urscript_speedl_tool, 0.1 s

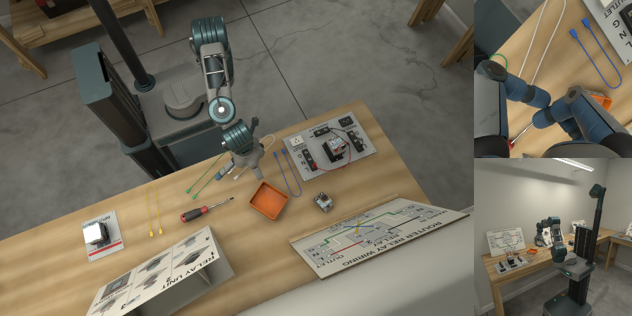R -22 1023 405, 13 99 10, 42 4 -91, 15, tips 0 -17 127, -22 0 123, 0 17 128, -129 0 134. Base. Camera 1996, -7 92 38, 100 7 0

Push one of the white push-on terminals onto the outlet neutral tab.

speedl(in_tool([-0.030, 0.003, 0.023, 0.01, 0.00, 1.82]), a=5)
rq_move(232)
set_thumb([0.000, 0.000, 0.000])
set_index([0.000, 0.000, -0.019])
set_middle([0.000, 0.000, 0.000])
set_ring([0.000, 0.000, 0.000])
set_base([0.000, 0.000, 0.00])
